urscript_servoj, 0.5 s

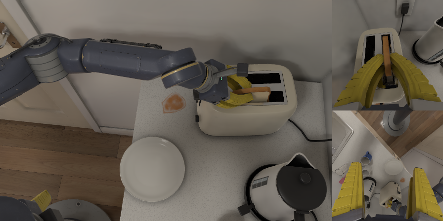R joints 117 34 -67 124 -98 135 -129, 339 -137 430, 0 0 -100, 0 100 0, 110. L joints 79 10 -66 67 -147 69 4, 855 -61 218, 64 -41 -65, -54 -84 0, 8. Camera 492 -231 988, 20 30 -93, 83 -56 -1
servoj([2.0464, 0.5919, -1.1642, 2.1584, -1.7130, 2.3480, -2.2540]) # right
rq_move(0) # right
servoj([1.3724, 0.1681, -1.1485, 1.1760, -2.5572, 1.2060, 0.0701]) # left
rq_move(236) # left

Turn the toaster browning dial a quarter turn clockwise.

servoj([1.3645, 0.1693, -1.1488, 1.1763, -2.5613, 1.1974, 0.0725]) # left
rq_move(150) # left
